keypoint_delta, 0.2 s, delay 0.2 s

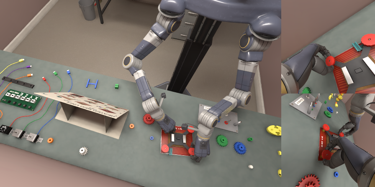R 179 875 249, 0 100 0, 88 0 -48, 35, tips 15 21 124, 24 71 126, 7 72 125, -10 40 60, -21 40 54. L 317 874 109, 0 100 0, 4 0 100, 35, tips 16 -21 124, 23 -72 125, 6 -71 125, -10 -40 60, -21 -40 55. Base. Camera 921, 3 88 47, 100 -3 0

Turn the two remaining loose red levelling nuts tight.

R500500500536499512465499488t501516497i499492499m499492498r500501497l500500498 L501500500526500472470500529t500485497i499510499m500508498r500499497l500500497 B500500500
